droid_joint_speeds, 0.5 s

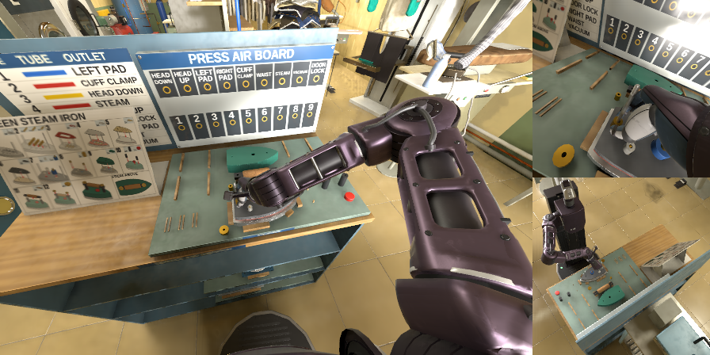R joints 103 26 -120 124 -142 55 -55, 450 40 80, -3 37 -93, 100 8 0, 6, tips 13 26 104, 13 53 106, 6 38 52, -9 36 47, -18 35 43. Torso joints 728. Base. Head -6 47. Camera 131 -10 519, 68 -7 -73, -10 -99 0

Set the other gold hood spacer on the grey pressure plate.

[0.39, -0.16, 0.04, -0.01, 0.56, 0.12, -0.22, 0.83, -0.002, -0.008, 0.000, -0.002, 0.010, 0.000, 0.000, -0.003, 0.014, 0.001, -0.002, 0.012, -0.001, -0.002, 0.011, 0.002, 0.000, 0.000, 0.000, 0.00, 0.00]
